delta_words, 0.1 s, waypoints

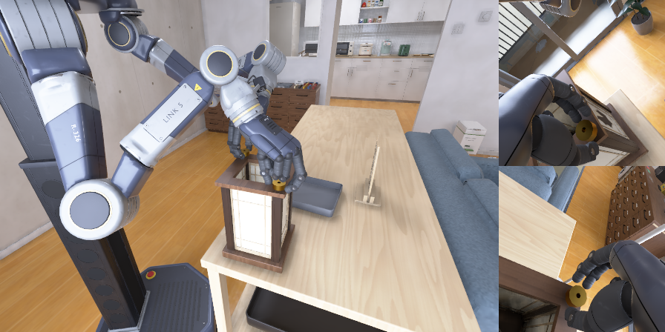R 52 261 416, 1 100 1, 87 0 -50, 31, tips 15 24 124, 24 70 126, 6 70 125, -10 39 64, -22 39 59. L -23 263 576, 0 100 0, 50 0 87, 32, tips 14 -23 125, 24 -70 125, 6 -70 125, -10 -40 65, -21 -39 59. Base. Camera 512, -2 47 88, 100 3 0

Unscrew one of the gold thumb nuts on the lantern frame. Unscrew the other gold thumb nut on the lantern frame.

R right 0 tipnear 1 cw 9 close 1t500500500i500499500m501500500r500500501l500500500 L near 1 cw 9 open 1t500500500i500500500m500499500r500500500l500500500 B500500500
